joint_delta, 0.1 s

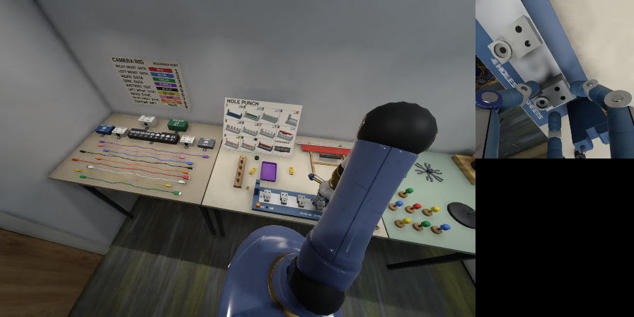R joints 12 33 -15 125 21 25 16, 398 -151 66, 1 1 -100, 51 -86 -1, 45, tips 0 -30 147, 26 15 147, -26 15 147. Torso joints 573. Base. Camera 14 164 790, 61 11 -79, 18 -98 0

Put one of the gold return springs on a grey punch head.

R495493495500496508505510t500495500i504503499m495502500 B500500500
